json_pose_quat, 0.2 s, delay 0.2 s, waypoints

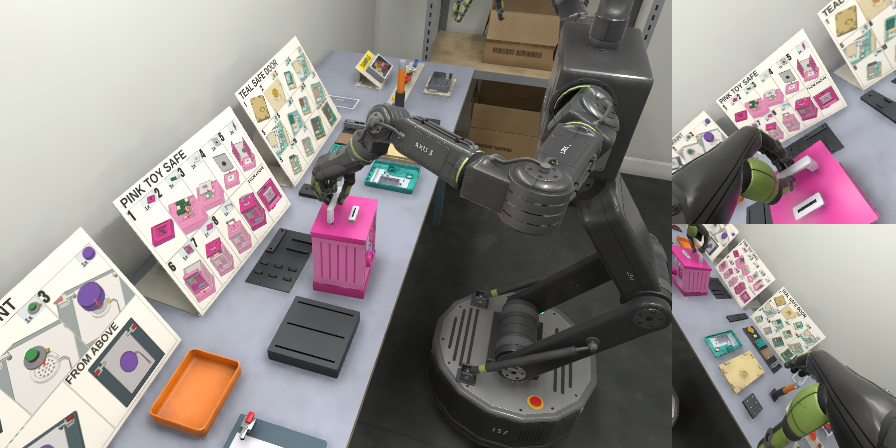R 300 -305 383, 1 0 -100, 92 39 1, 96, tips 15 -12 123, 21 106 124, 4 106 125, -13 107 122, -28 104 102. L 483 375 214, 1 -1 -100, -100 -7 -1, 8, tips 15 -34 125, 24 -57 126, 7 -57 126, -10 -42 58, -22 -41 53. Base. Camera 187 1210 880, 25 -73 -64, -95 -32 -1
{"right": {"position": [0.300, -0.305, 0.383], "rotation": [0.003, 0.553, 0.833, 0.002], "gripper": 0.096, "thumb": [0.015, -0.012, 0.123], "index": [0.021, 0.106, 0.124], "middle": [0.004, 0.106, 0.125], "ring": [-0.013, 0.107, 0.122], "little": [-0.028, 0.104, 0.102]}, "left": {"position": [0.483, 0.375, 0.214], "rotation": [0.000, -0.732, 0.681, -0.004], "gripper": 0.008, "thumb": [0.015, -0.034, 0.125], "index": [0.024, -0.057, 0.126], "middle": [0.007, -0.057, 0.126], "ring": [-0.010, -0.042, 0.058], "little": [-0.022, -0.041, 0.053]}, "base": [0.000, 0.000, 0.000]}

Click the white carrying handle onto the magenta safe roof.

{"right": {"rotation": [0.002, 0.553, 0.833, 0.000]}, "left": {"position": [0.483, 0.376, 0.217], "rotation": [-0.001, -0.733, 0.681, -0.003], "gripper": 0.000, "thumb": [0.015, -0.043, 0.123], "index": [0.023, -0.052, 0.125], "middle": [0.006, -0.054, 0.124], "ring": [-0.010, -0.040, 0.059], "little": [-0.021, -0.041, 0.054]}}
